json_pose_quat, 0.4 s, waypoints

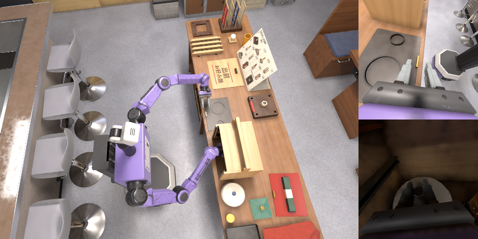R 721 63 80, 91 24 -34, 26 -96 2, 26. L 559 407 85, 3 -76 -64, -100 -4 0, 36. Base. Camera 349 -366 1602, 0 41 -91, 100 -8 -4
{"right": {"position": [0.721, 0.063, 0.080], "rotation": [0.068, -0.812, -0.115, -0.569], "gripper": 0.026}, "left": {"position": [0.559, 0.407, 0.085], "rotation": [0.293, 0.656, -0.627, 0.303], "gripper": 0.036}, "base": [0.000, 0.000, 0.000]}

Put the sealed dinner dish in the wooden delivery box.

{"right": {"position": [0.719, 0.063, 0.078], "rotation": [0.068, -0.811, -0.115, -0.570], "gripper": 0.015}, "left": {"position": [0.558, 0.407, 0.086]}}
